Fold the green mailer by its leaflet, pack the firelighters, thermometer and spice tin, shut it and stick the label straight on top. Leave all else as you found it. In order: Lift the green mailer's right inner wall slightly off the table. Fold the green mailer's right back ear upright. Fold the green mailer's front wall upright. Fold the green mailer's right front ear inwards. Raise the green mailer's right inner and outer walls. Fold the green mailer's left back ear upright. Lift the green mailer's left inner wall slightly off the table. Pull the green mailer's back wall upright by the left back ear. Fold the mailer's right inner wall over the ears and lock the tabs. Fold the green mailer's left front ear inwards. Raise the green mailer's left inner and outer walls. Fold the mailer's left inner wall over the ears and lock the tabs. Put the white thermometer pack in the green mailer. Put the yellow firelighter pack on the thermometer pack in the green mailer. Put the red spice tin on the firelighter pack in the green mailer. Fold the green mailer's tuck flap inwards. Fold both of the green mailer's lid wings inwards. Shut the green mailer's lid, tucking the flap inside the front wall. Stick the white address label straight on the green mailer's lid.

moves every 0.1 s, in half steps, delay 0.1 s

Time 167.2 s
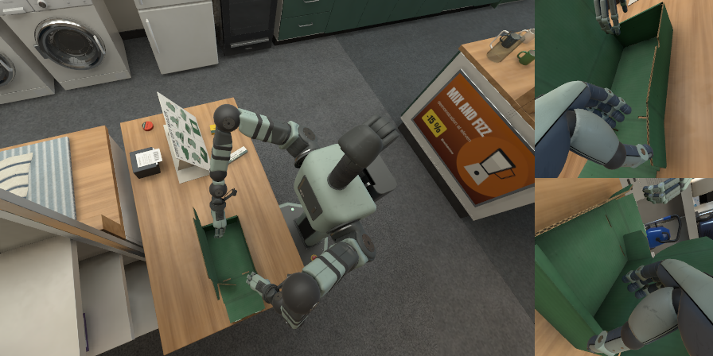C565 R471774310476596490533498406073t512498604i518585605m503582605r489581602e481671378 L517773258510598514590497457043t513489605i518433605m503433605r489432602e534662247

R497522436512504470500
R500552463507502483500i500498500
R501578487
R503590499
R501576503
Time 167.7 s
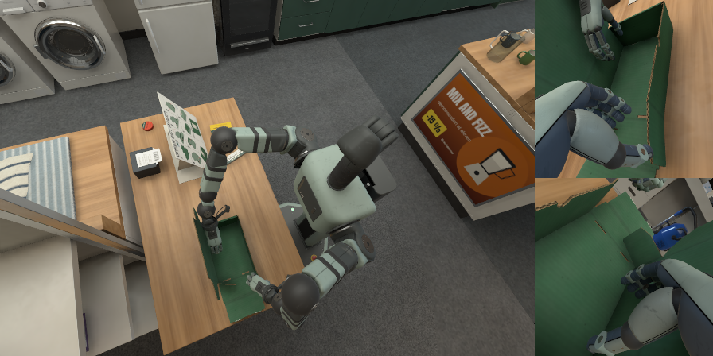C565 R471784297497600499531500405071t512498604i518581606m503581605r489581602e479682363 L517773258511598515590497457043t513489605i518433605m503433605r489432602e534662247

R501540503
hold
hold
hold
hold
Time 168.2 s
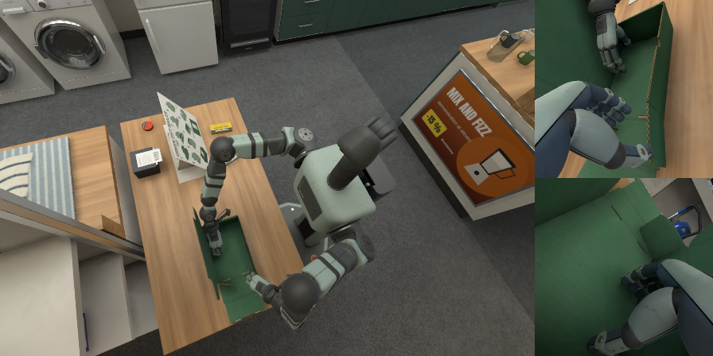C565 R471794297497600499531500405071t512498604i518581606m503581605r489581602e478691361 L517773258511598515590497457043t513489605i518433605m503433605r489432602e534662247

hold
hold
R502496501
hold
hold
hold
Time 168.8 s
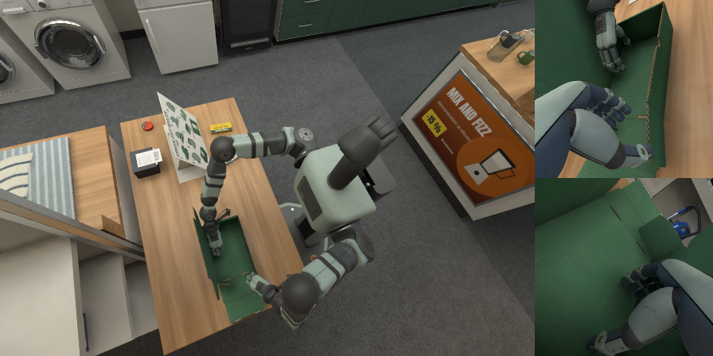C565 R471794297496600499531500405071t512498604i518581606m503581605r489581602e478690361 L517773258511598515590497457043t513489605i518433605m503433605r489432602e534662247

R501508503
R501528503
R501536503
R502522501
hold
hold
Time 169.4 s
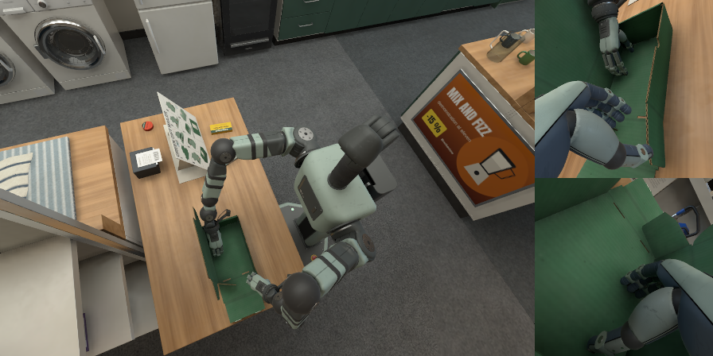C565 R471797296496600497531498405070t512498604i518581606m503580605r489581602e478694361 L517772259510598515590497457043t513489605i518433605m503433605r489432602e534662247

Rm500502501 L484498498497514507500
R500520504 L473496498494526515500
R500524504 L467494497493530517500
R502528505m500503501 L466494499495530517500e491510505
Rt501501501 L466494499494532519500
